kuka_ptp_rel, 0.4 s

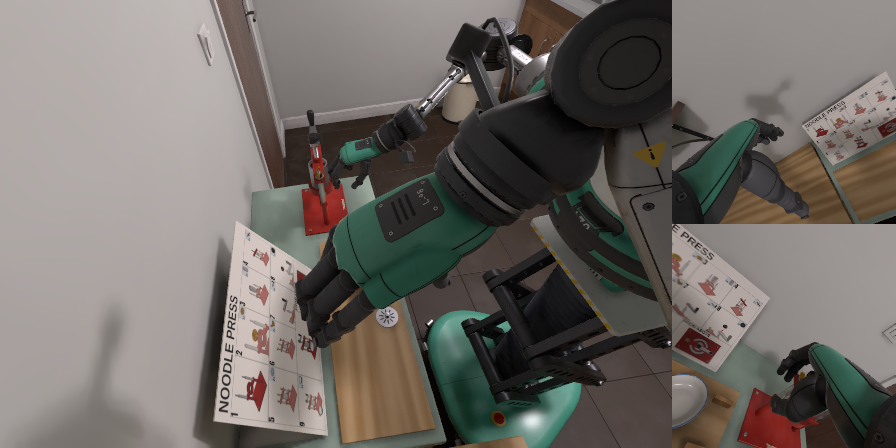R joints 60 95 -67 132 34 -48 69, 468 -344 242, 29 -4 -96, 95 -11 29, 30, tips 15 25 125, 24 71 125, 6 68 125, -10 40 66, -21 39 59. L joints 106 33 -51 88 67 -112 43, 512 155 562, 0 0 -100, -100 0 0, 96, tips 15 12 123, 21 -106 124, 4 -106 125, -13 -107 122, -28 -104 102. Torso joints 290. Base. Camera 553 306 837, -4 -66 -75, -98 17 -9

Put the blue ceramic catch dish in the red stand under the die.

R: PTP_REL {A1 -9.48, A2 -8.96, A3 -9.24, A4 3.46, A5 -37.20, A6 -6.72, A7 22.96}
R: GRIP(18.7)
R: SET_thumb({thumb_x 0.5, thumb_y 5.3, thumb_z -0.9})
R: SET_index({index_x -0.6, index_y -1.5, index_z -0.5})
R: SET_middle({middle_x 0.0, middle_y -2.6, middle_z -0.4})
